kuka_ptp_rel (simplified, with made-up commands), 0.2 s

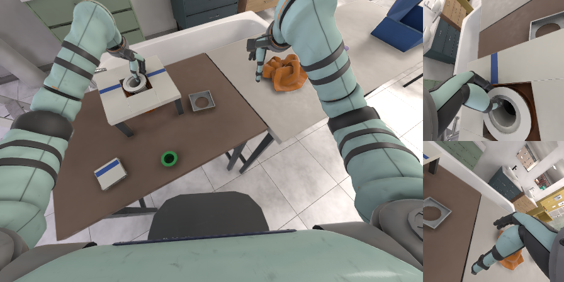R joints 61 41 -22 114 94 -140 101, 541 -169 1009, 0 0 -100, 100 0 0, 81, tips 13 -10 103, 18 89 104, 3 90 105. L joints 65 40 -25 76 90 -117 43, 615 238 918, -27 19 -94, -87 36 33, 0, tips 12 -32 104, 17 -46 105, 3 -44 104. Torso joints 208. Base. Camera 151 -5 1308, 43 -4 -90, -6 -100 1

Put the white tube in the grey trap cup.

R: PTP_REL {A1 -0.03, A2 -0.02, A3 0.03, A4 -0.03, A5 -0.04, A6 0.03, A7 -0.08}
L: PTP_REL {A1 -2.67, A2 0.82, A3 2.66, A4 2.41, A5 -0.72, A6 4.21, A7 -2.40}
L: GRIP(2.2)
L: SET_thumb({thumb_x -0.1, thumb_y 2.9, thumb_z 1.0})
L: SET_index({index_x 0.1, index_y -1.9, index_z 0.3})
L: SET_middle({middle_x -0.1, middle_y -1.9, middle_z 0.4})
